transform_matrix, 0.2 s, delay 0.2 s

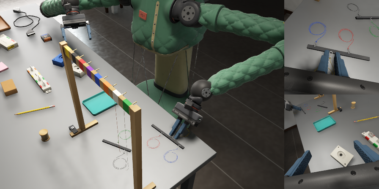R 586 -102 956, 45 68 -58, 85 -53 4, 110. L 669 555 796, 73 -7 -68, -10 -99 0, 15. Camera 1305 927 1658, -57 -48 -66, -64 77 -1
right matrix: 0.281 0.845 0.455 0.586 0.504 -0.533 0.680 -0.102 0.817 0.038 -0.576 0.956; gripper: 0.110
left matrix: 0.681 -0.100 0.725 0.669 -0.067 -0.995 -0.075 0.555 0.729 0.003 -0.684 0.796; gripper: 0.015

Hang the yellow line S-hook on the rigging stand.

right matrix: 0.280 0.845 0.455 0.586 0.503 -0.533 0.680 -0.102 0.818 0.039 -0.575 0.956
left matrix: 0.681 -0.100 0.725 0.671 -0.066 -0.995 -0.075 0.557 0.729 0.003 -0.685 0.795; gripper: 0.011
